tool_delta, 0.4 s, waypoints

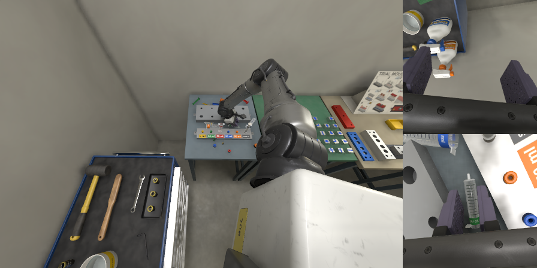R 241 776 544, 58 81 -8, -32 13 -94, 22. L -326 247 -470, 0 100 0, -32 0 -95, 94. Base. Head -71 60. Camera 825, 0 86 51, 100 0 0

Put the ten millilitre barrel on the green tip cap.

R489500518 E501500
